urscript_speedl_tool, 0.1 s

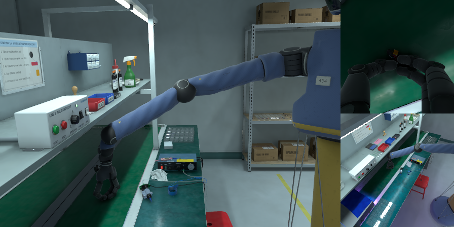R -348 721 1332, -6 100 0, 62 4 78, 0, tips 0 -12 158, 15 9 160, -15 9 158. Camera 722, -1 21 98, 100 3 0

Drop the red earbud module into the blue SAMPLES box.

speedl(in_tool([-0.012, -0.029, -0.026, 0.00, 0.00, 0.00]), a=5)
rq_move(255)
set_thumb([0.000, 0.000, 0.000])
set_index([0.000, 0.000, 0.000])
set_middle([0.000, -0.021, -0.004])
